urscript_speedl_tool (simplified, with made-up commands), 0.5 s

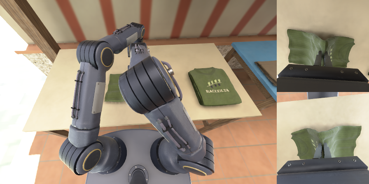R 1 546 406, 0 100 0, -100 0 -7, 7. L -10 547 564, 0 100 0, 100 0 8, 8. Base. Camera 732, 0 86 52, 100 0 0

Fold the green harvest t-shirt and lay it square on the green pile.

right: speedl(in_tool([0.006, -0.001, -0.100, 0.00, 0.00, 0.00]), a=5)
right: rq_move(246)
left: speedl(in_tool([-0.007, 0.000, -0.100, 0.00, 0.00, 0.00]), a=5)
left: rq_move(240)
set_base([0.000, 0.000, 0.000])
